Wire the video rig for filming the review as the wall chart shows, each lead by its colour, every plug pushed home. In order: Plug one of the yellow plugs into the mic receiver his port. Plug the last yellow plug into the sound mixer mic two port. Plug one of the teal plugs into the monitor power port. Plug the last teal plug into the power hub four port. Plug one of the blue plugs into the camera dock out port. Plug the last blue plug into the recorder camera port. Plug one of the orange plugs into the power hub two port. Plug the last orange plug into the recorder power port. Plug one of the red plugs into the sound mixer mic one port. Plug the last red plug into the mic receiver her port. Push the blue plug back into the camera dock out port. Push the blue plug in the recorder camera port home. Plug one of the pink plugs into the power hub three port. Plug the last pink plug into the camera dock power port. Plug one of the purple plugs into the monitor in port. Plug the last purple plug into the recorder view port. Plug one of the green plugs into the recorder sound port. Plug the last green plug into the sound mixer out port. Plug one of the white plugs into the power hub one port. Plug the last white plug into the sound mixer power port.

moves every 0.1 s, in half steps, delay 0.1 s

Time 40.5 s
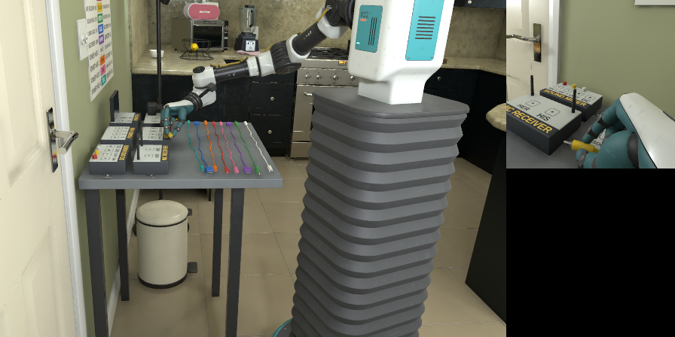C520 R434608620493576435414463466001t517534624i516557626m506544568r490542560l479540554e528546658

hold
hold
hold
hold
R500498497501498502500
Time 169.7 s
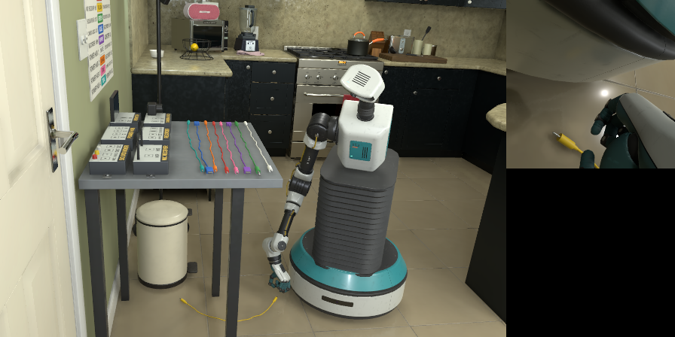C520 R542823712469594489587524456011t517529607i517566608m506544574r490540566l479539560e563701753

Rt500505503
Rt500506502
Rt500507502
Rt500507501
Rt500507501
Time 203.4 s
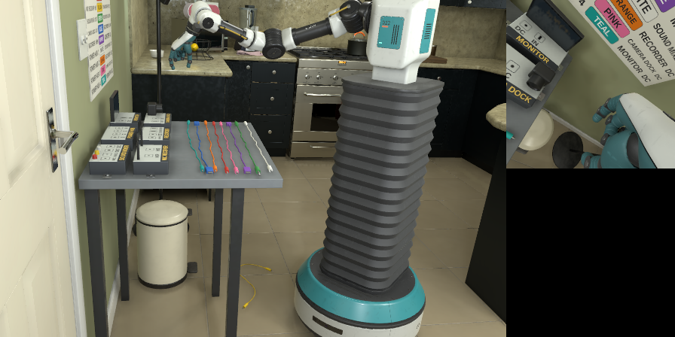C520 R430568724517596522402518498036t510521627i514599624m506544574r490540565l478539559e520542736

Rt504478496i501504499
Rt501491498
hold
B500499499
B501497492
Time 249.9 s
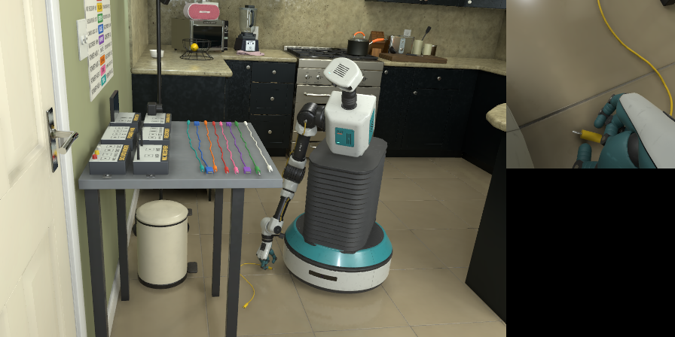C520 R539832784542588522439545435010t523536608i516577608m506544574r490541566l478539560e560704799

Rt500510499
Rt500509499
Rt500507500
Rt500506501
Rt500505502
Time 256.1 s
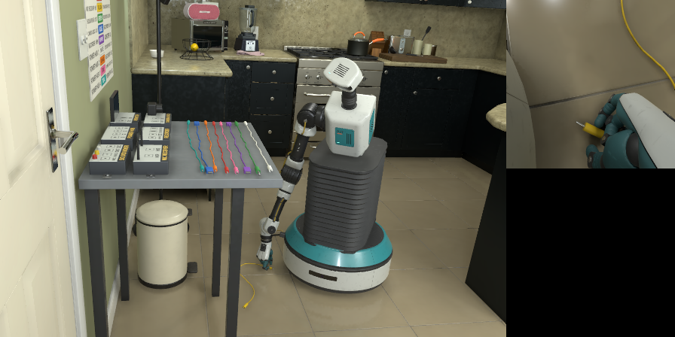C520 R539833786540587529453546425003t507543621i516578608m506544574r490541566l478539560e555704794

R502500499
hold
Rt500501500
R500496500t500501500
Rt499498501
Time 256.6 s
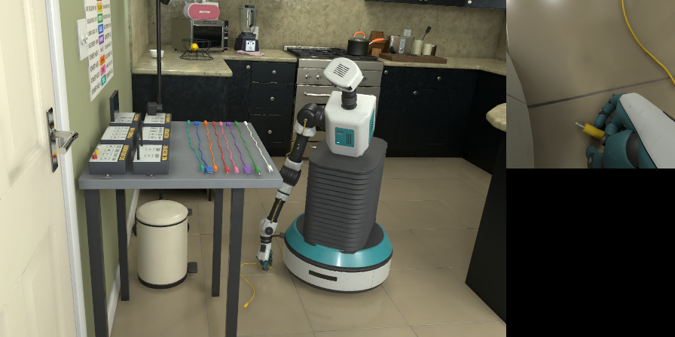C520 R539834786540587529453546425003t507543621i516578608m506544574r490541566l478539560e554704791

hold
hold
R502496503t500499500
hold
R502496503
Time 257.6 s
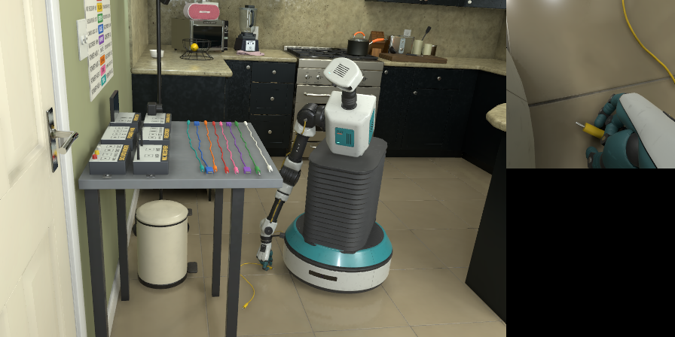C520 R539834787540587529453546425004t506542622i516578608m506544574r490541566l478539560e553704791

hold
hold
Rt500499500
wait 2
Rt500495501
Rt499495501
Rt503511498
Rt503512497
Rt503513496
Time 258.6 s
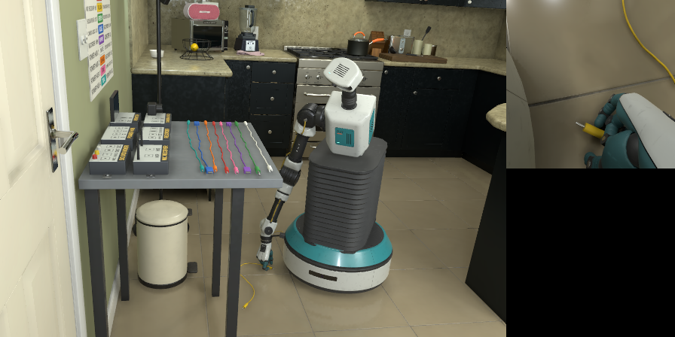C520 R539834787540587529453546425009t505538623i516578608m506544574r490541566l478539560e553704791

Rt504513495
Rt504512495
Rt504511495
Rt503511494
Rt503511494
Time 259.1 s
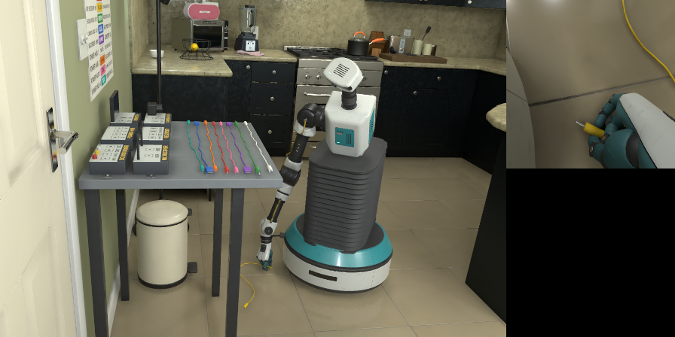C520 R539834787540587529453546425000t511556617i516579608m506544574r490541566l478539560e553704791

hold
Rt502509495i500498500
hold
hold
Ri500498499
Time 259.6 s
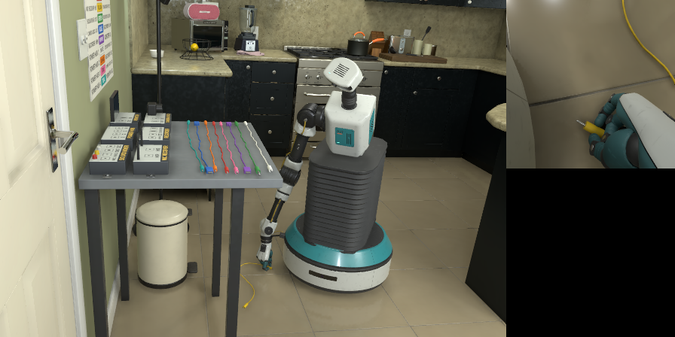C520 R539834787540587529453546425000t511558616i516579608m506545574r490541566l478539560e553704791

hold
hold
Rt500512492
hold
hold
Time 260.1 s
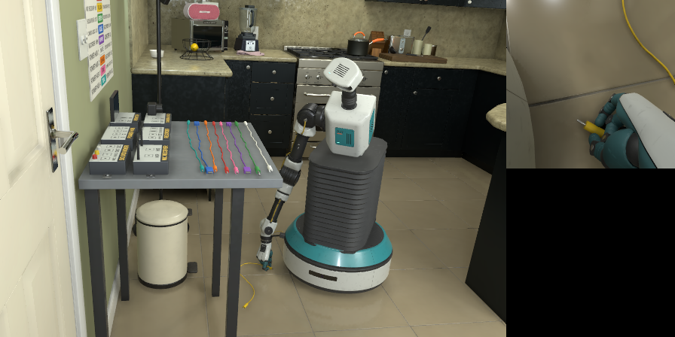C520 R539834787540587529453546425000t511558616i516580608m506545574r490541566l478539560e553704791

hold
hold
Rt502511493
hold
hold
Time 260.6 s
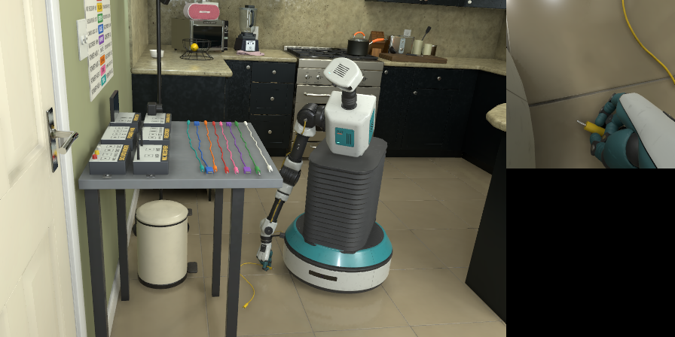C520 R539834787540587529453546425000t510559615i516580608m506545574r490541566l478539560e553704791

hold
R502494499
R502492499
R502490499
R500490500
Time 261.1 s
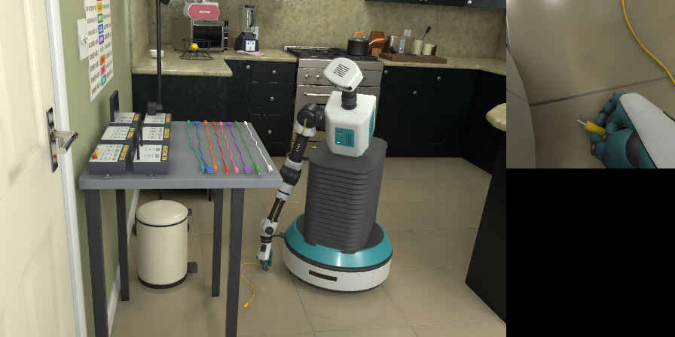C520 R539834787540587529453546425000t511559615i516581608m506545574r490541566l478539560e555704793

R500490500
R500488500
R501484502
R500482500
R500480500
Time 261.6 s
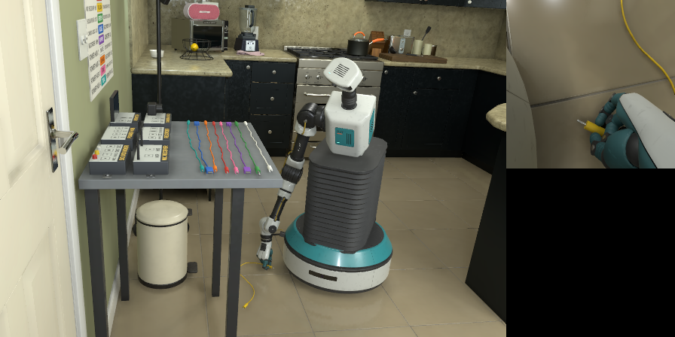C520 R539832787540587529453546425000t511559615i516581608m506545574r490541566l478539560e557703798

R500482500
R501486502
hold
hold
hold
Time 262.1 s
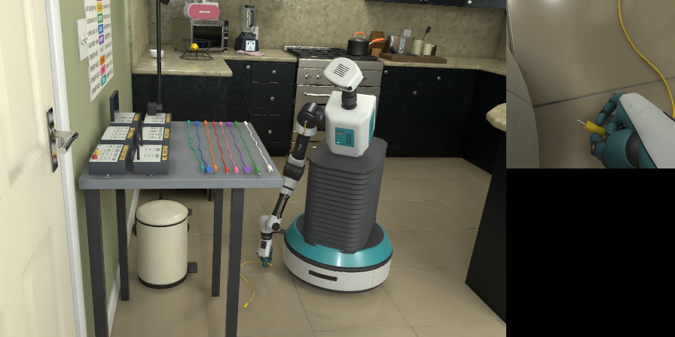C520 R539829787540587529453546425000t511559615i516581608m506545574r490541566l478539560e560702803

R500488500
R500476500
R500460500
R500450500
R500440500
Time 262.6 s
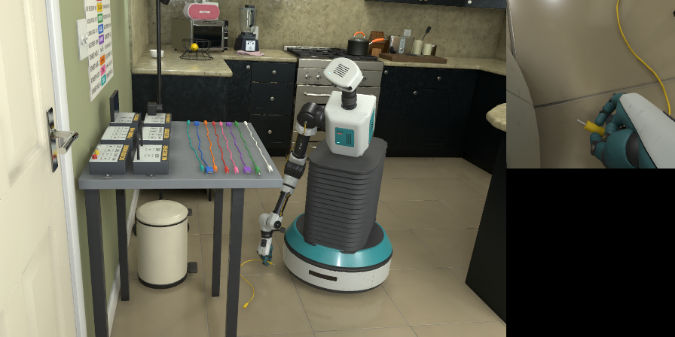C520 R539825787540587529453546425000t511559615i516581608m506545574r490541566l478539560e562700809

R503434500
R502432499
R502440499
R500452500
R501466502
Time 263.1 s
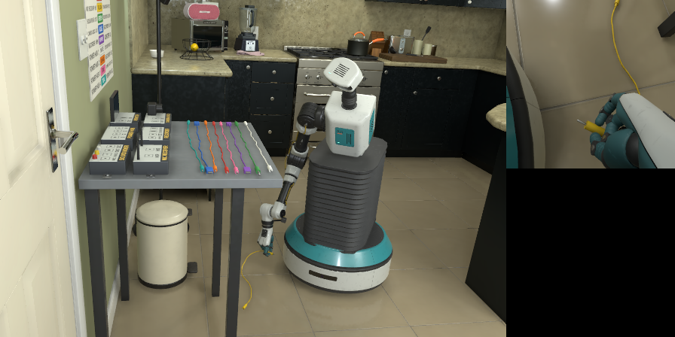C520 R539810787539587529453546425000t511559615i516581608m506545574r490541566l478539560e565692824

R500482500
R502492499
hold
hold
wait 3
R498498501
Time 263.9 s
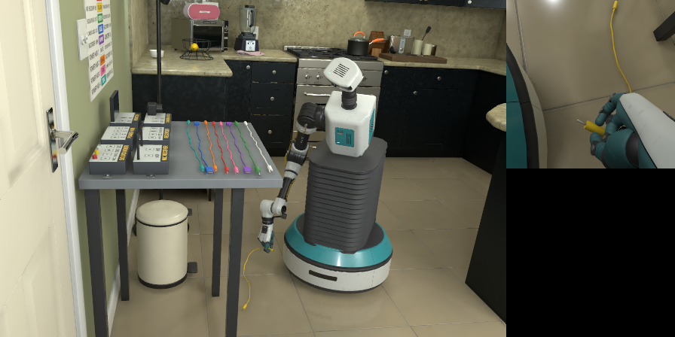C520 R539806787540587529453546425000t511559615i516581608m506545574r490541566l478539560e565690827

hold
hold
hold
Rt501515489
hold
hold
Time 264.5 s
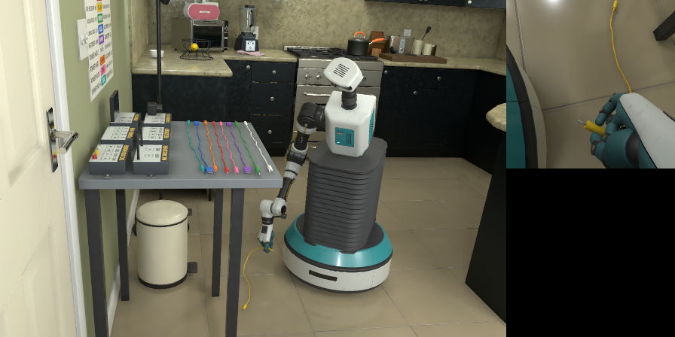C520 R539806787540587529453546425000t510560614i515581608m506546574r490541566l478539560e565690827

hold
hold
Ri501495499
Rt502513491
hold
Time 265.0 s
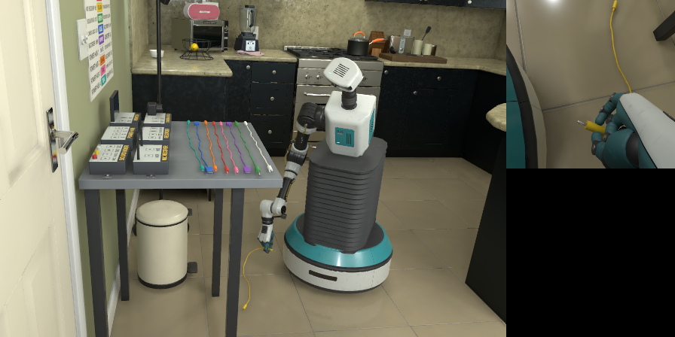C520 R539806787540587529453546425000t510561613i516582608m506546574r490541566l478539560e565690827

hold
R500496500
R500490497e499494498
R499482496498500501500e500488497
R499474496e500480497
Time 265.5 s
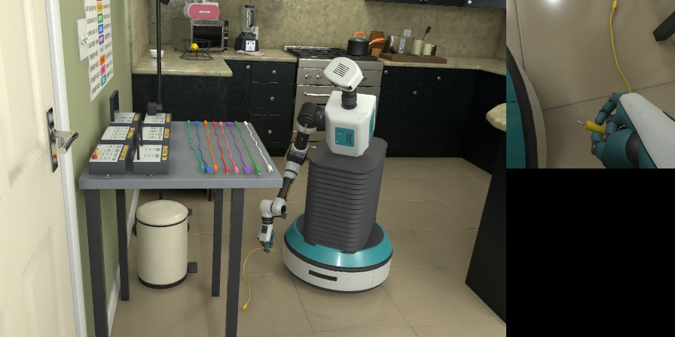C520 R539805786540587529453546425000t510561613i516582608m506546574r490541566l478539560e565689827

R499470498e502474496
R499464498e502468496
R500456497e502460496
R502448499e504456499
R502442499498500501500e502450503
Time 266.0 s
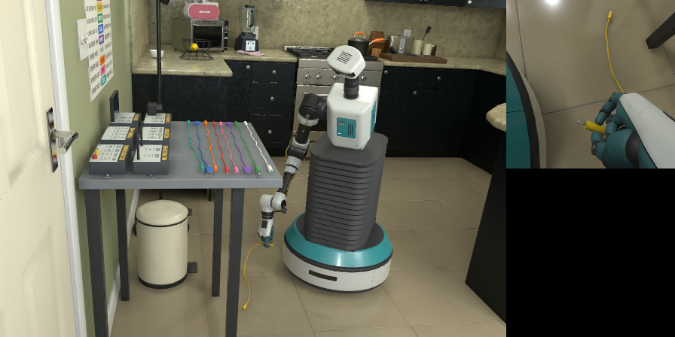C520 R538797785539588528453545424000t510561613i516582608m506546574r490541566l478539560e565683827

R500440500e504448505
R500444500e503452500
R500450500e502456496
R501456502e501458494
R501454502e501458494
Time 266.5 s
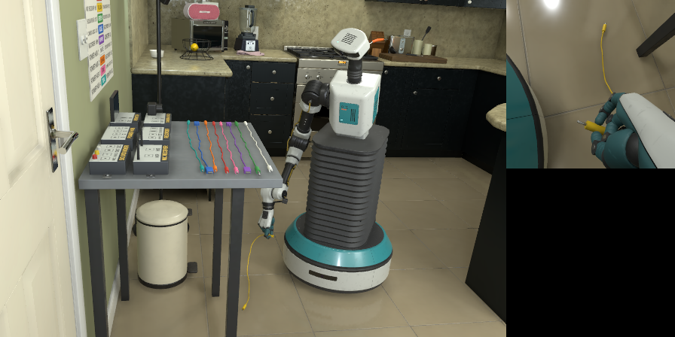C520 R538784785539588527453545424000t510561613i516582608m506546574r490541566l478539560e566670828

R500452500e501456494
R500450500e502454496
R501454502e501456494
R501452502e502456496
R502452499e501456494
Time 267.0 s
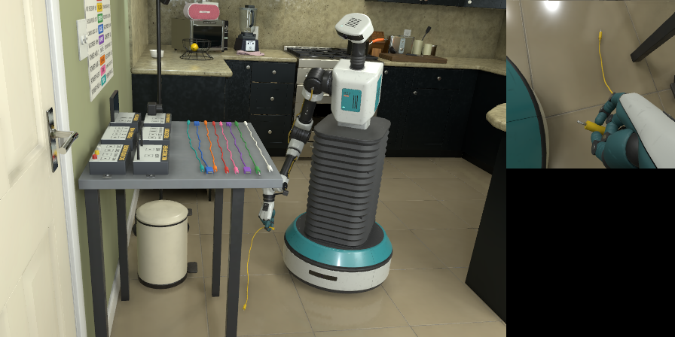C520 R538773785539588527453545424000t510561613i516582608m506546574r490541566l478539560e567660827

R501450502e500454497
R501452502e499454496
R501450502e500454497
R502452499e501456494
R503450500e502454499
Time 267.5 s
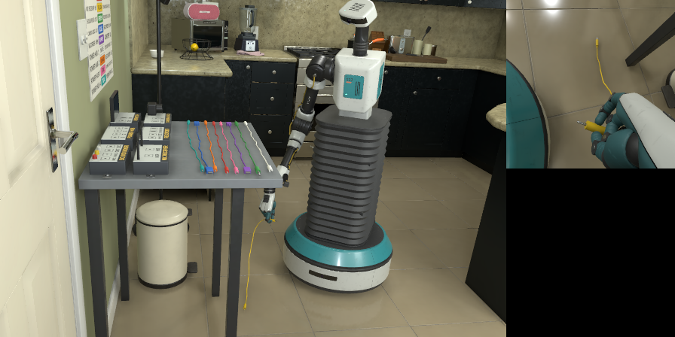C520 R538761785539588527453545424000t510561613i516582608m506546574r490541566l478539560e567648826

R501452502e500454497
R501452502e500456497
R500454500e499456496
R503450500e500456500
R502450499e499456498
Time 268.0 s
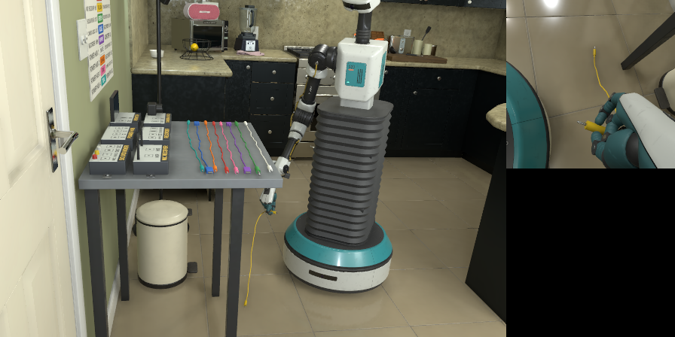C520 R538750785539588527453545424000t510561613i516582608m506546574r490541566l478539560e568637826

R501454502502500499500e499456496
R501452502e498456497
R501454502e500456497
R502450499e500454500
R501452502e500454500
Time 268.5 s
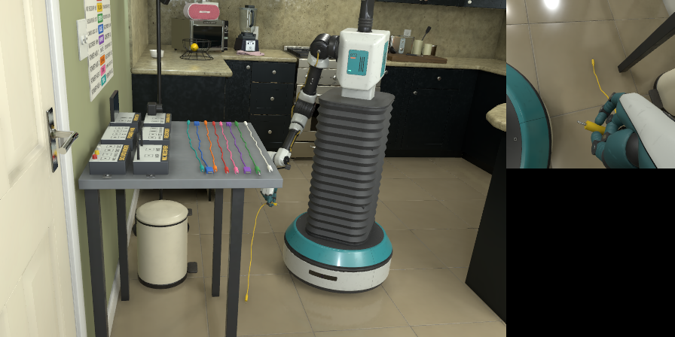C520 R539739786540587528453545424000t510561613i516582608m506546574r490541566l478539560e568626826

R501454502e500456497
R501456502e500456497
R502454499e500456497
R500450500e500454500
R501450502e500454500
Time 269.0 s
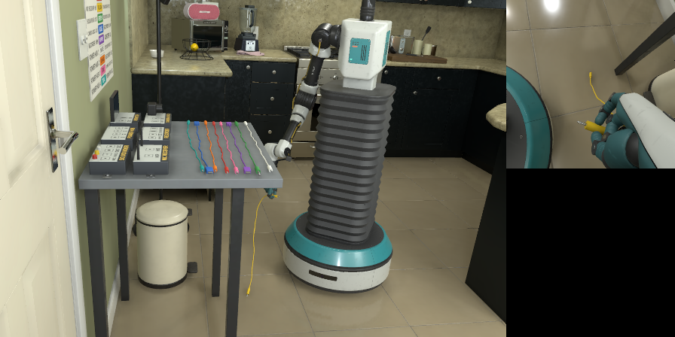C520 R539728786540588528453545424000t510561613i516582608m506546574r490541566l478539560e569615826

R501452502e499454498
R501454502e499454496
R503452500e500454497
R502452499e500454497
R501452502e500454497
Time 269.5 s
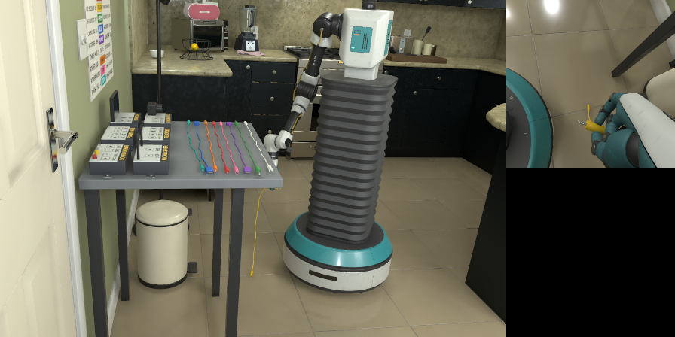C520 R539716786540587528453545424000t510561613i516582608m506546574r490541566l478539560e569603826

R501456502e498454491
R501462502e495454484
R502470499502500499500e497464482
R500476497e497474490
R500484497e500488497
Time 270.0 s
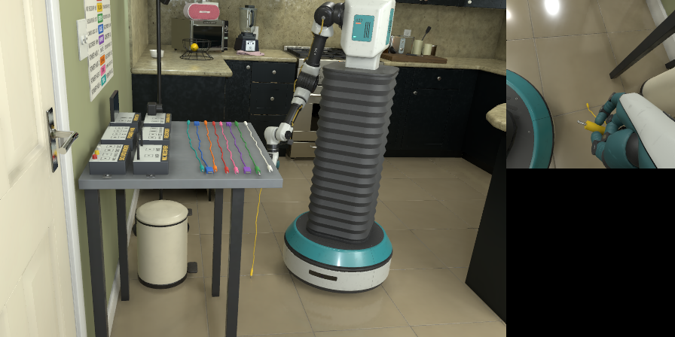C520 R539708787540587528453546425000t510561613i516582608m506546574r490541566l478539560e568592823

R500490500501500502500e501494502
hold
R502496499
hold
hold
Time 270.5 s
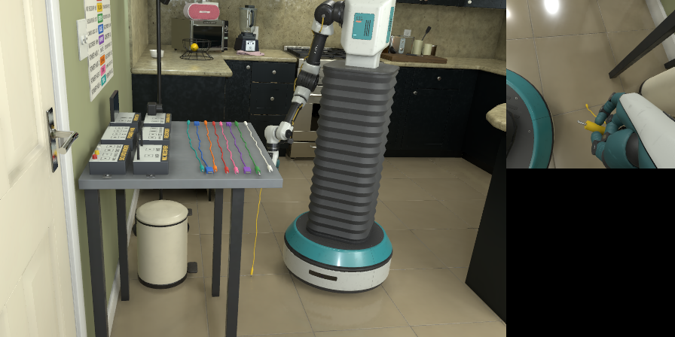C520 R539707787540587529453546425000t510561613i516582608m506546574r490541566l478539560e569591823

hold
hold
hold
hold
hold
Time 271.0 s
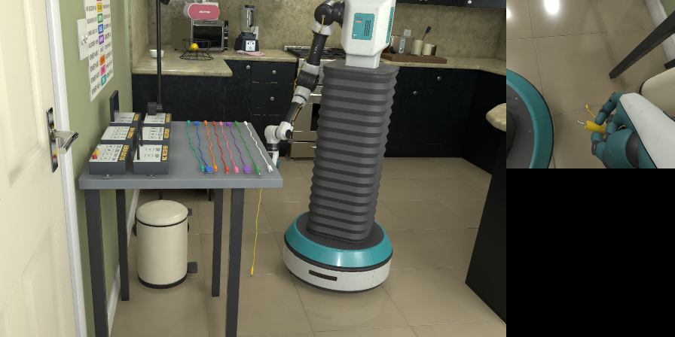C520 R539707787540587529453546425000t510561613i516582608m506546574r490541566l478539560e569591823

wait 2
R492486499500506493500
R483474498499514486500
R475466494501518482500
R478462491500518480500
R476456485499516478500
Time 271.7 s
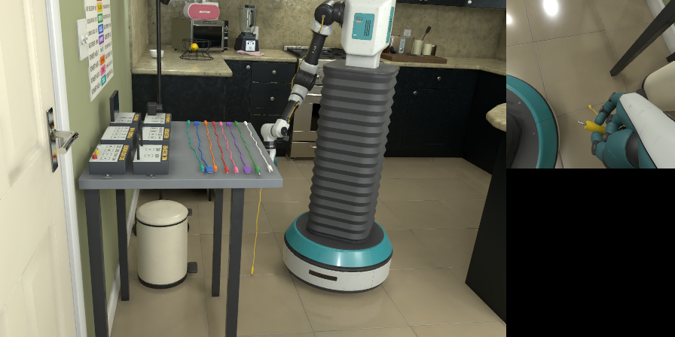C520 R537703786548584525451550428000t510561613i516582608m506546574r490541566l478539560e565589825

R481454484498516477500
R480450480498516477500
R480446480498514474500
R479440476498514474500
R477438472496512475500
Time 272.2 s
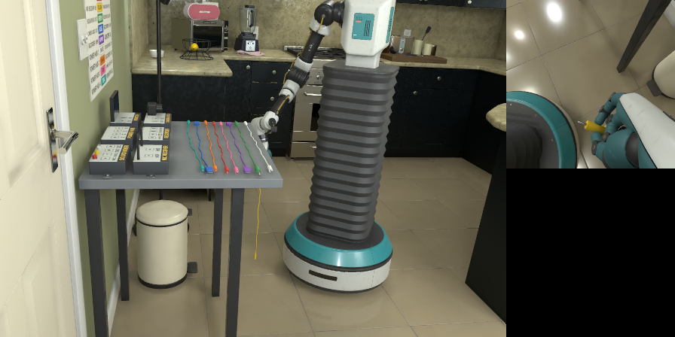C520 R532692782566573516452558434000t510561613i516582608m506546574r490541566l478539560e555586827

R476434468495512476500
R472434466495512476500
R469434463494510479500
R465438461495510484500
R460440460495510486500
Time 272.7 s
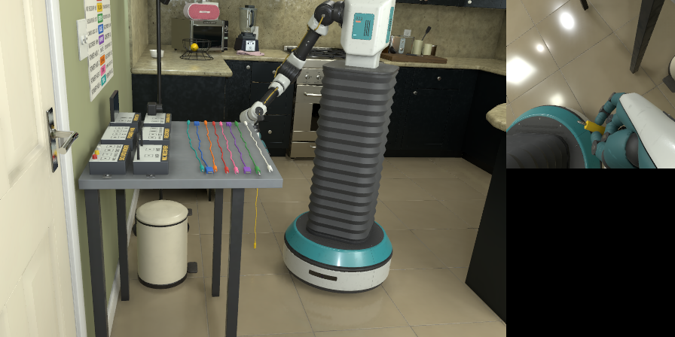C520 R526676775581559506458564436000t510561613i516582608m506546574r490541566l478539560e545581828

R457446460494512489500
R451448459495512494500
R450450460496514495500
R447452463496514498500
R448454464496514498500
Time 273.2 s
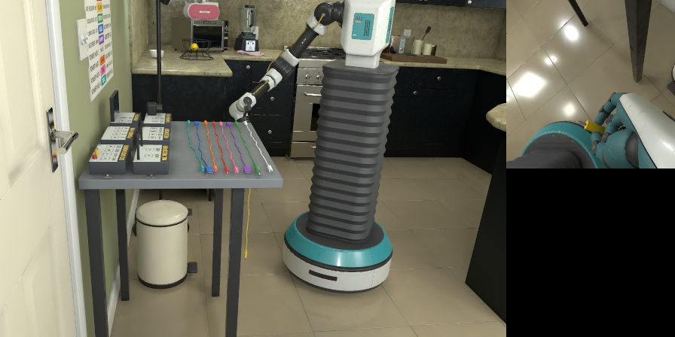C520 R515663764585552496457565437000t510561613i516582608m506546574r490541566l478539560e536577825

R445454464497516500500
R443454465497516500500
R444452469499516498500
R444450472499516498500
R445448474499516498500
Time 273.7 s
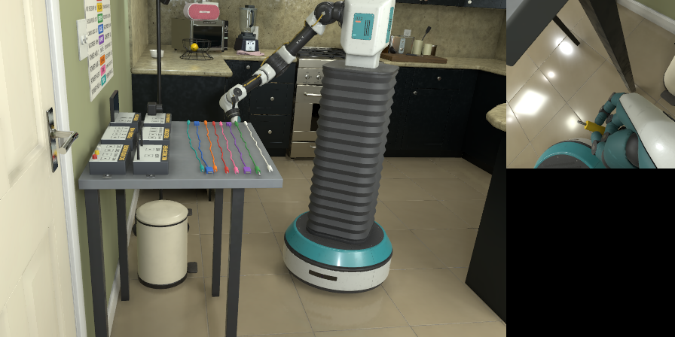C520 R501652755584551483450564442000t510561613i516582608m506546574r490541566l478539560e529573821

R445446477500516500500
R448444477502518499500
R449444479500518497500
R449442479500518497500
R447440480500516497500
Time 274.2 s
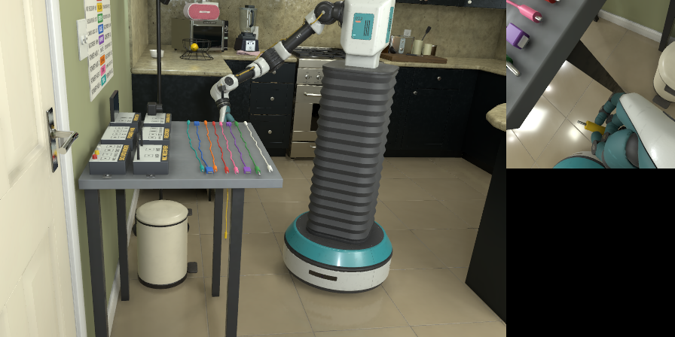C520 R487640749582549471443565450000t510561613i516582608m506546574r490541566l478539560e522567819

R453440481500516497500
R450438480499518498500
R453438481499518498500
R453438481499518498500
R454436482499518498500
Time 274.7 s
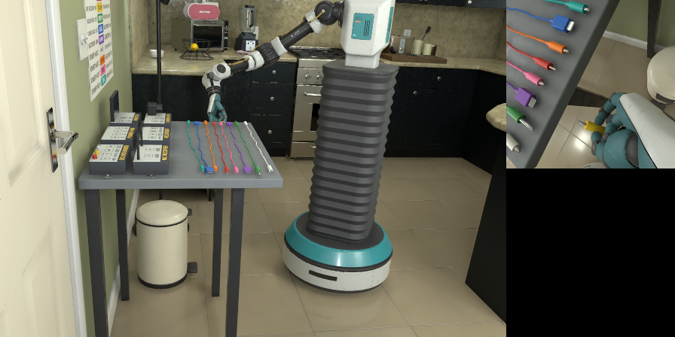C520 R472624743577547458437566459000t510561613i516582608m506546574r490541566l478539560e515560817

R454436482500516500500
R456436481498516501500
R457436483498516501500
R457434483497516502500
R455434484495514504500
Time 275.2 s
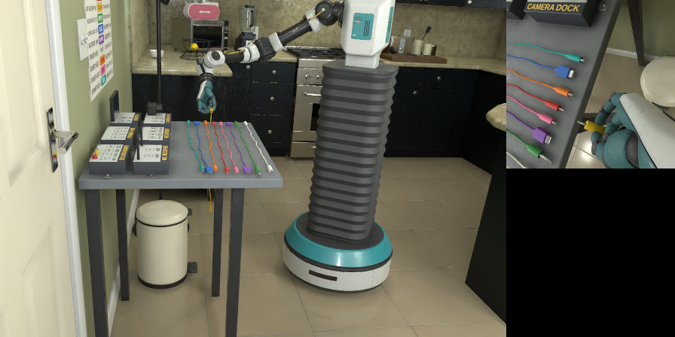C520 R461611739571547448433566467000t510561613i516582608m506546574r490541566l478539560e512555815

R458434484495514506500
R456434485494514509500
R458434487494512512500
R456432485492510513500
R458432487491508514500
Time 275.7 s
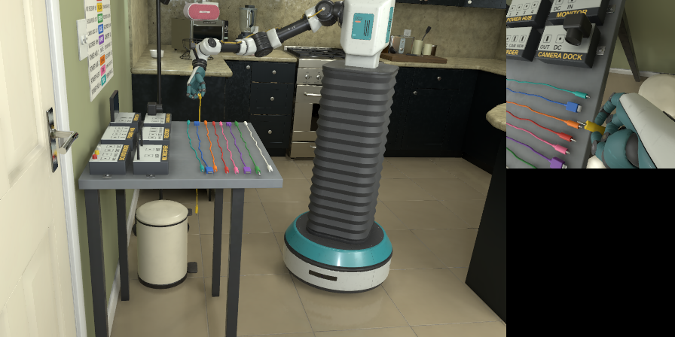C520 R449596734562548438425561473000t510561613i516582608m506546574r490541566l478539560e508549814

R458432487490508517500
R459432489492506519500
R460430490493506520500
R461432492491506522500
R464434492491506522500
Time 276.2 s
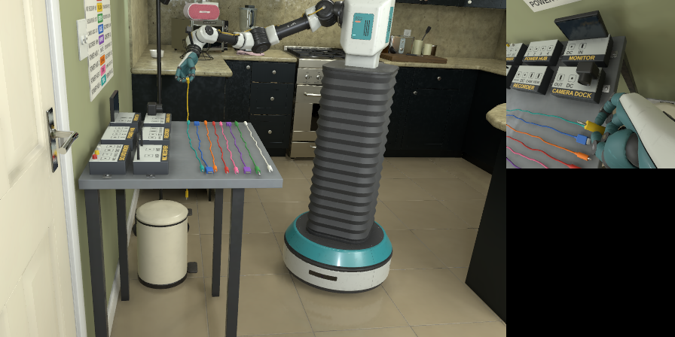C520 R437580731551552431416547473000t510561613i516582608m506546574r490541566l478539560e506544812

R471442495492504519500
R479454498495502514500
R490474500497502510500
hold
hold
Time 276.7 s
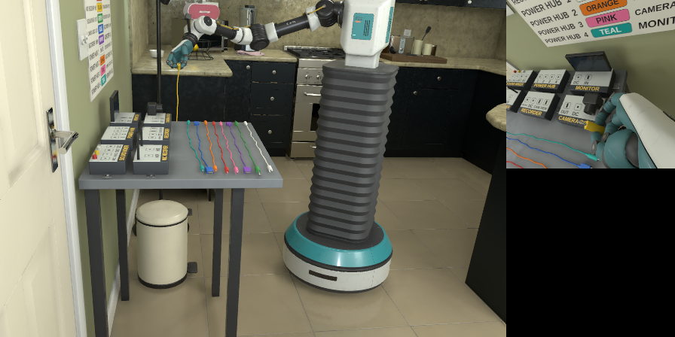C520 R430568730541555427410534474000t510561613i516582608m506546574r490541566l478539560e504541811

hold
hold
hold
R506494501
R508494501
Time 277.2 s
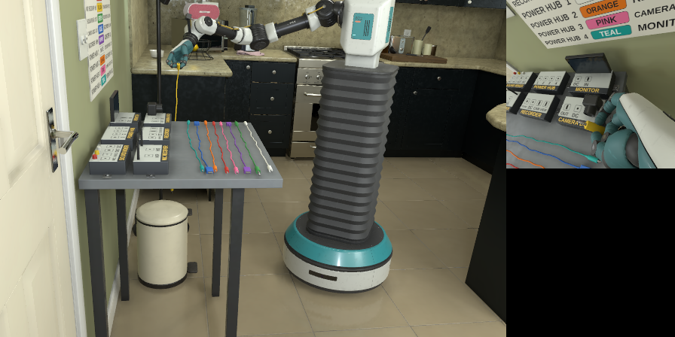C520 R430568729541555427409533474000t510561613i516582608m506546574r490541566l478539560e504541811

R508494501
hold
hold
hold
hold
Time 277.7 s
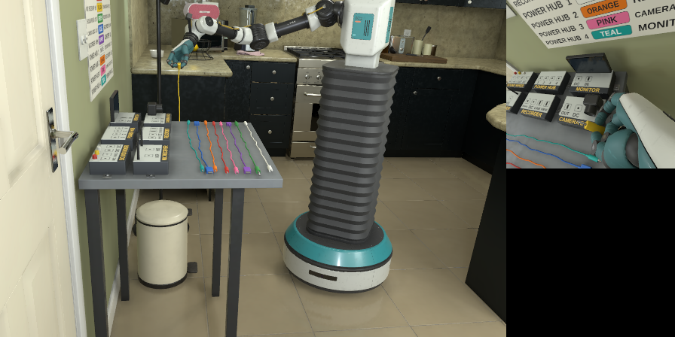C520 R430568729541555427409533474000t510561613i516582608m506546574r490541566l478539560e504541812

hold
hold
hold
hold
hold
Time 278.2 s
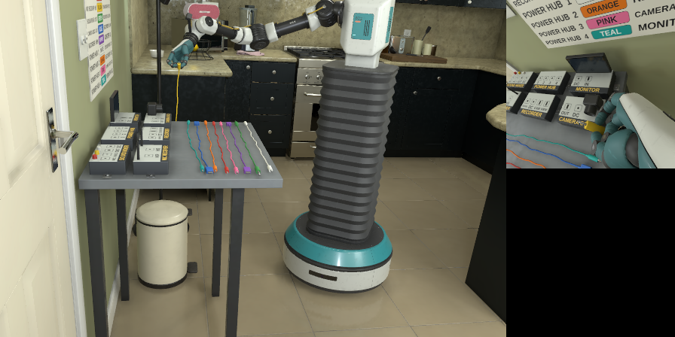C520 R430568729541555427409533474000t510561613i516582608m506546574r490541566l478539560e504541812

hold
hold
hold
hold
hold
